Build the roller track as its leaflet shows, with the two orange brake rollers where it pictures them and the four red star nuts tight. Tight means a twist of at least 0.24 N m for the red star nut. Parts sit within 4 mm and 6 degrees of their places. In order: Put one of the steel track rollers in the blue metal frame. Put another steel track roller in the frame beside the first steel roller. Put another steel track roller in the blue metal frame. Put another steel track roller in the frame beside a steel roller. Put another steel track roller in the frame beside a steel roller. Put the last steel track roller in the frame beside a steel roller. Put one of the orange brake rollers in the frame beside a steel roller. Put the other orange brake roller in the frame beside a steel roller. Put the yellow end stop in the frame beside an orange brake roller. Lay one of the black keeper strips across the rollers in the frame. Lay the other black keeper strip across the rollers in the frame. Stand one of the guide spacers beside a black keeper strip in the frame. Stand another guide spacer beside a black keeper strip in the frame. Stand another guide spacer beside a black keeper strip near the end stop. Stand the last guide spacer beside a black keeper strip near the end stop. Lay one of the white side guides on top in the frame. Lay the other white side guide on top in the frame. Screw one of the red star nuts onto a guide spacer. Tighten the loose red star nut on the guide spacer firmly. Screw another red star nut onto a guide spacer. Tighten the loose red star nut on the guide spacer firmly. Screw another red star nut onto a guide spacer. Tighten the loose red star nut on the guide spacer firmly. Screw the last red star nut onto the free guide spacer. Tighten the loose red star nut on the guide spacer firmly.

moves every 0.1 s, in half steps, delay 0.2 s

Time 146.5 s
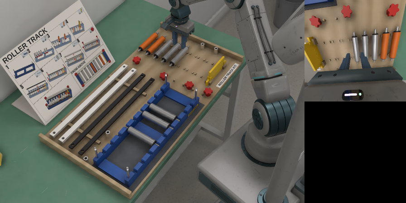C549 R518795582500600500420500560031e560687520

hold
hold
hold
hold
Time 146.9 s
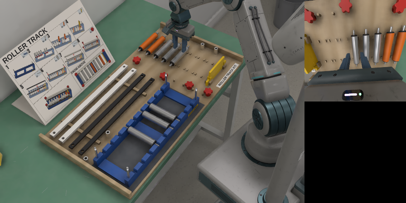C549 R518799583500600501419500559031e560691523

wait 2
R498526501
R498552501
R498564501
R498550501
R500528500
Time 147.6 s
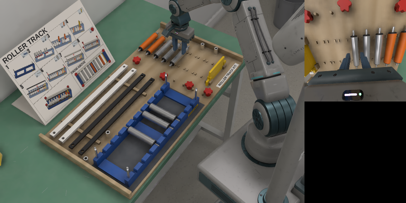C549 R518804583500600501419500559031e559694524

hold
hold
R500498500500500500469
R500500500
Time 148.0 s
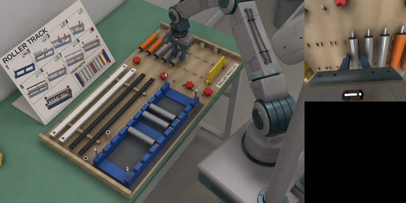C549 R518811583500600501419500559031e557698527

hold
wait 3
R496466495e499476483
R495432486500504500500e503454468
R486404465501514502500e502434450
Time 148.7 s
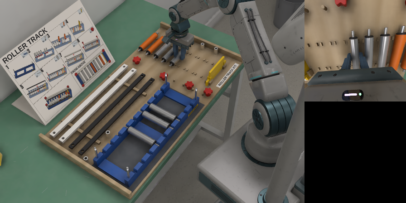C549 R518811583500600501419500559024e557697527

R480406442500522500500
R470418422500530500500
R465434406499536498500
R462454395497540500500
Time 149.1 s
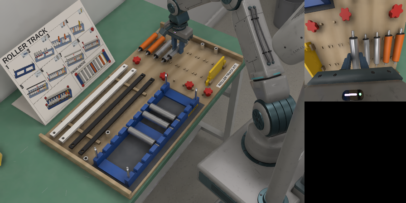C549 R516796577500600501424499565024e557686518

R460466389498542501500
R459478388500542500500
R457482386500544500500
R457488386499544498500
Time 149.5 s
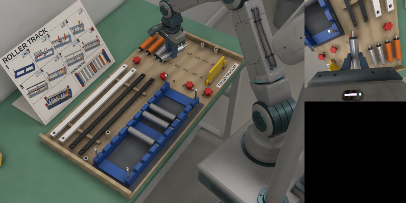C549 R508785557500600501444499583024e554674503

R460492387497544500500
R459494385498544501500
R457494386500544500500
R457492386500544500500
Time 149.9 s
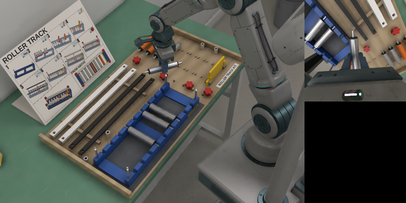C549 R499783534500600501472499596024e550668490

R457494386500544500500
R457494386500544500500
R457494386497544500500
R457496386498544501500
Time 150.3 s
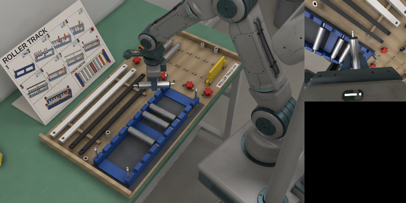C549 R490782511499600501502499600024e547664477

R457502386498544501500
R459512385500542500500
R458526391500542500500
R464548404500538500500
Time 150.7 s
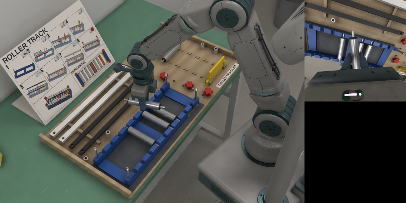C549 R481781489499600501532499595024e543663467

R470566419498532501500
R482570448498520501500
R492560476500510500500
R498534494
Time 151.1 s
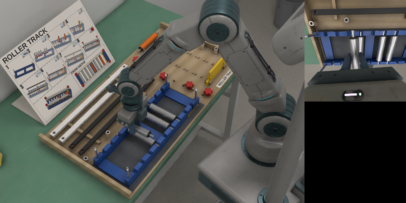C549 R474790469499600501555500583024e534667460

hold
hold
hold
hold
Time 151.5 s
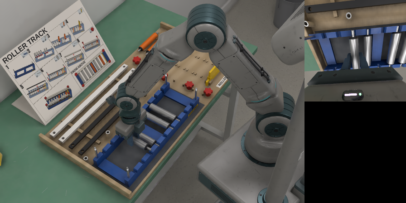C549 R472798466500600501559500581024e527671459

hold
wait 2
R500516500
R502534499
R502542499
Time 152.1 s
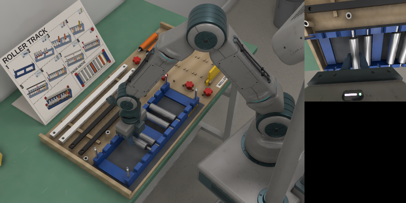C549 R472798466499600501559500581024e528671459

R500534500
R501518502
hold
hold
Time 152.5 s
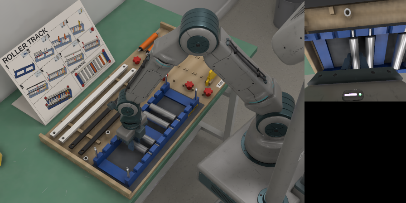C549 R472806465500600501559500581024e523675459

R500502500500500500514
R500502500500500500507
hold
hold
R501482502
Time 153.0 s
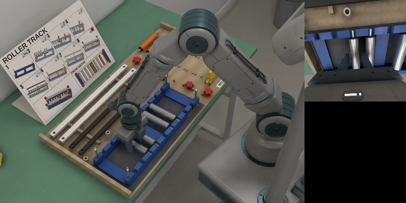C549 R472806465500600501559500581038e522675459

R500452500
R504428512500496500500
R513422536500486500500
R520440568500476500500
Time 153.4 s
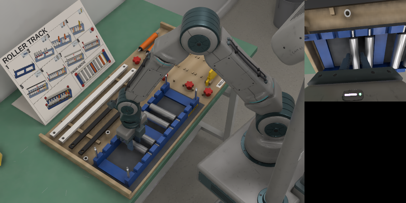C549 R472802466500600501559500581031e525673459

R525464592500468500500
R531484605499462498500
R532490610499460498500
R531490612500460500500
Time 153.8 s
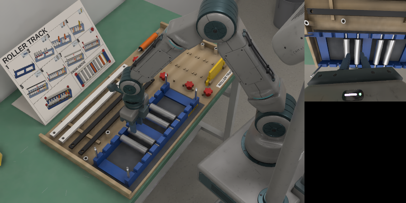C549 R475791474499600501549500587031e535667464

R532490610500460500500
R532492610500460500500
R532492610500460500500
R532492610500460500500
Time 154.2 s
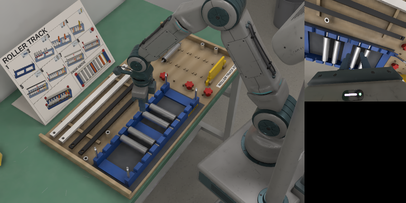C549 R483788499500600500520500598031e540667476

R532490610501460502500
R532490610501460502500
R532492610502460499500
R530492611502460499500
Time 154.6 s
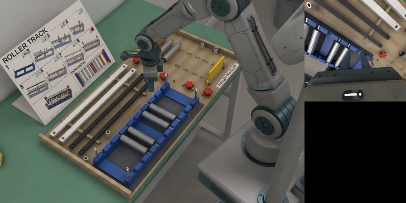C549 R489786521499600500493500600031e545669486

R530492611500460500500
R532490610500460500500
R535492610500460500500
R532494610501460502500
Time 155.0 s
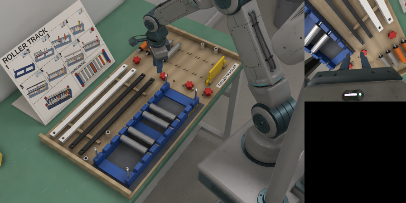C549 R496784543500600501466499594031e549673498

R532498610501460502500
R532506610502460499500
R529518606502460499500
R529538599500464500500
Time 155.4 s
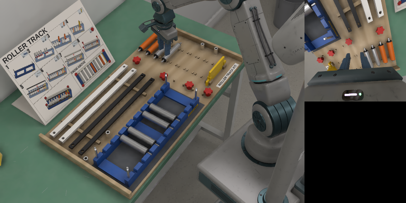C549 R503783565500600501441499581031e554679509

R525558584501470502500
R517568561501478502500
R509564534501488502500
R503544513500494500500
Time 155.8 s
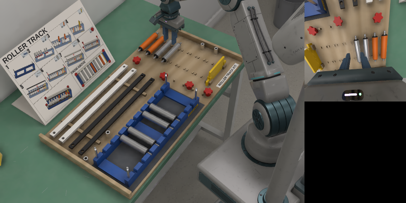C549 R509790584500600500423500564031e557692522

R502522503
hold
R500500497
hold
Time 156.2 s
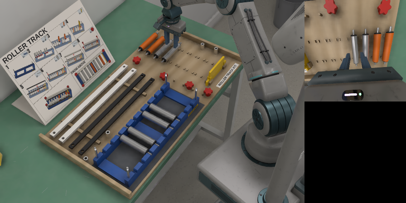C549 R510799589500600500419500558031e556699527

hold
hold
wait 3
R498526501
R498552501
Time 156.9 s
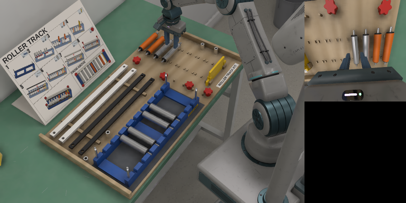C549 R510799589500600500419500559031e556699527

R500564500
R500550500
R499528498
hold
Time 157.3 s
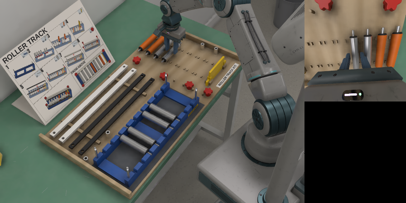C549 R510809589500600500419500559031e555703529

hold
R500498500500500500469
hold
R500500500
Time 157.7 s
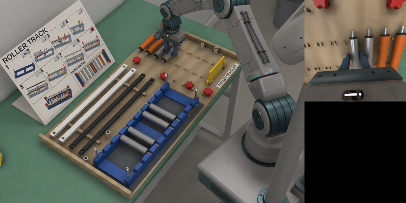C549 R510811589500600500419500559030e554705530

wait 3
R499468496
R497436490501504502500
R491410472503510500500
R485410448500518500500
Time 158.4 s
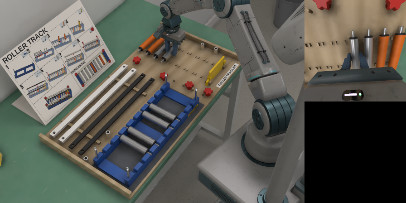C549 R509808589500600501419500559024e555704530

R474420427499524498500
R473434412499530498500
R470452402499532498500
R468464396500536500500
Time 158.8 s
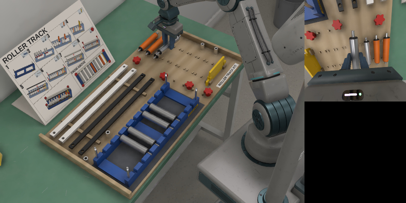C549 R506791578500600501428499569024e555690520

R468474393500536500500
R467482392498536501500
R467488392498536501500
R464492391499538498500
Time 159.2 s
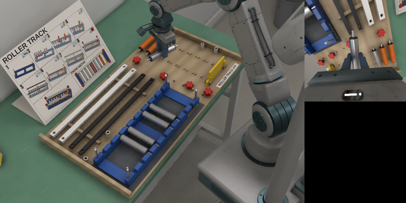C549 R500785560500600502444499583024e552678507

R465492390499538498500
R465494390500538500500
R468494390500536500500
R465494390498536501500
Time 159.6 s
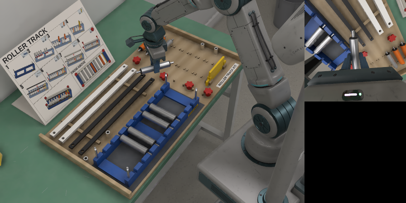C549 R492783538500600501467499594024e548671495

R464494391498536501500
R465494393500538500500
R467494392499538498500
R465494390499538498500
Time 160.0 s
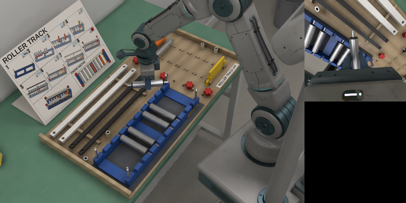C549 R485782516499600501492499600024e545667483

R465496390498538501500
R465496390500536500500
R467500389500536500500
R467504392500536500500
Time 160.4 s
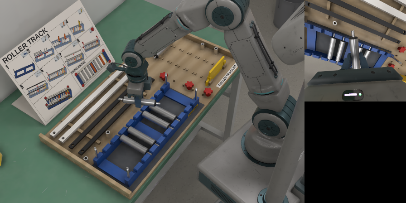C549 R477781491499600501522499598024e542665473

R466516395498538501500
R467530399498536501500
R473552410500530500500
R476566427500524500500
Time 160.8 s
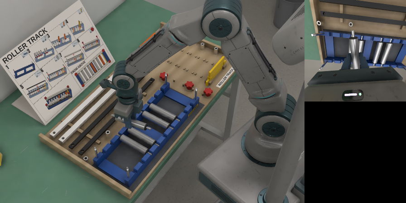C549 R470783470499600501546500589024e537666463

R486566455500516500500
R493554478498508501500
R499530493
hold
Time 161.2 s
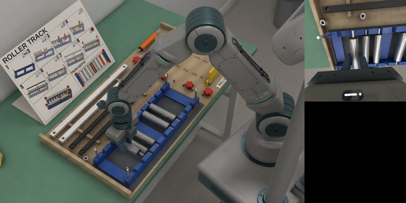C549 R466794457500600501558499582024e527672457

hold
R501498502
hold
hold
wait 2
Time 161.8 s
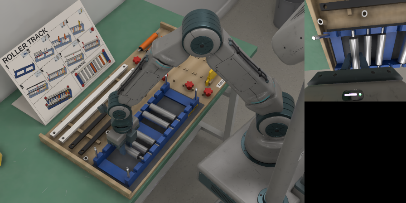C549 R466798457499600500559500581024e524674457

hold
R500516500
R500532500
R500540500
R500534500
R501520502
hold
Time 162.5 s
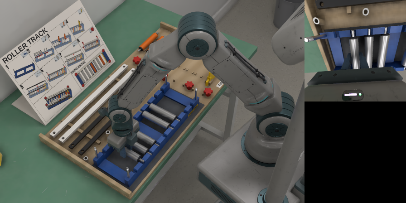C549 R466803457499600500559500581024e521676457

hold
R500502500500500500514
R500502500500500500507
hold
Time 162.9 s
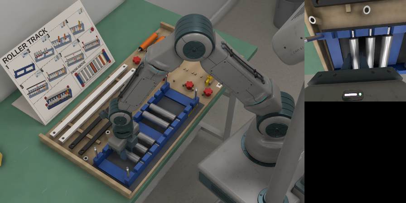C549 R466806457499600500559500581024e520677457

hold
hold
hold
R501482502
R501450502500502500500
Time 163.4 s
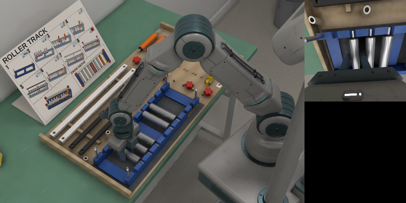C549 R466806457499600500559500581031e519678457

R506432524500508500500
R514436557500520500500
R523458591500530500500
R526480609500534500500
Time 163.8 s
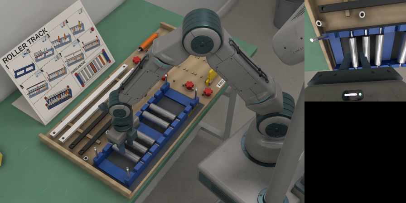C549 R467797459499600500561500579031e524673457

R529496612500536500500
R528502615500538500500
R527502613500538500500
R528502615502536499500
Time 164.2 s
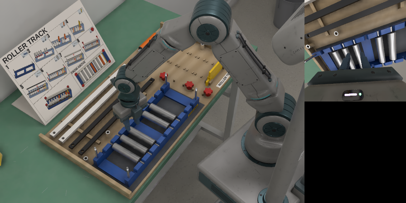C549 R472793481499600500578501562031e530670464

R527504613502536499500
R527504613500536500500
R528504615500538500500
R528502615500536500500
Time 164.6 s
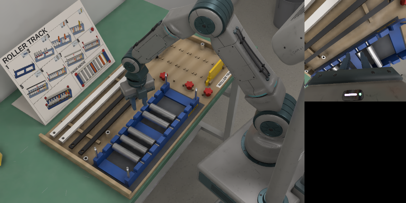C549 R478793503500600501592500540031e532671473

R527502613500536500500
R527502613500536500500
R530504614500538500500
R527504613502538499500
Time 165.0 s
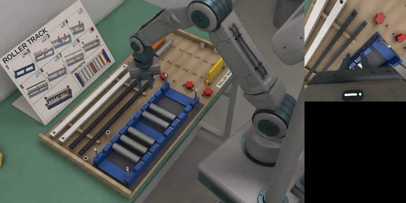C549 R484794526500600500599500516031e532674482

R527502613503538500500
R527502613501536502500
R530502614500536500500
R528504615500536500500
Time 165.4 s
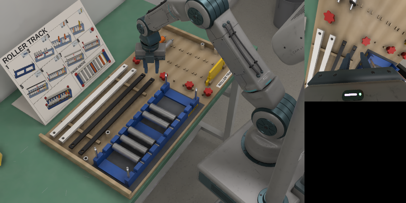C549 R489794549500600501599500489031e531680492

R527504613500536500500
R527502613501536502500
R529504612501538502500
R527506610502536499500
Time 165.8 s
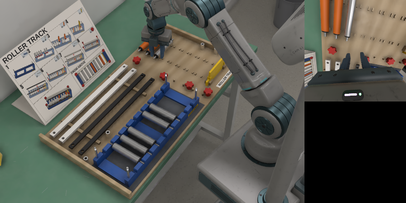C549 R495795571500600500594500465031e531689504

R524514596502532499500
R517524568500522500500
R509524538501512502500
hold
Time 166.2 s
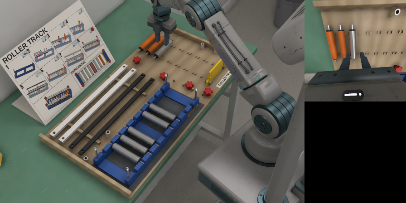C549 R501797592501600500583500444031e532702516

R500502503
hold
hold
hold
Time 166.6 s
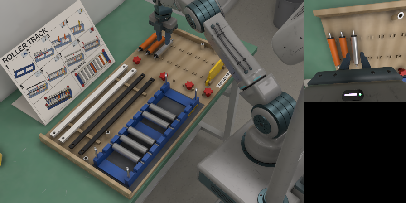C549 R502799595500600501581501441031e532707519

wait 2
R500526500
R499552498
R499564498
R498550501
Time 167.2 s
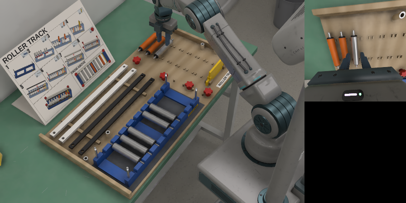C549 R501800595500600501581501441031e532707519

R501530502
hold
hold
R500498500500502500469
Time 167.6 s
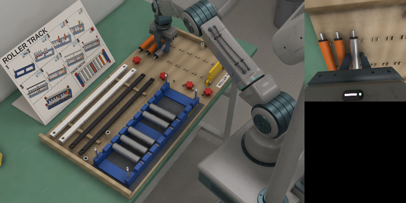C549 R501811595500600501581500441031e531713522

hold
R500500500500500500500
hold
hold
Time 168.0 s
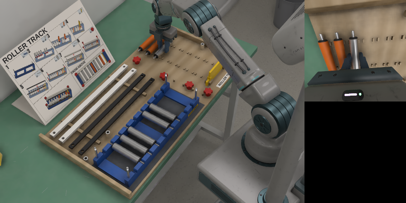C549 R501811595500600501581500441024e531713522

hold
R498470494500498500500
R495440484500496500500
R486430450500486500500
R479448418500476500500
R469470395500468500500
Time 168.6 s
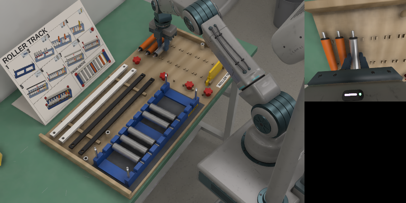C549 R501808594500600501581501442024e531709520

R468480391500466500500
R471490388499466498500
R471492388499466498500
R470492386499466498500
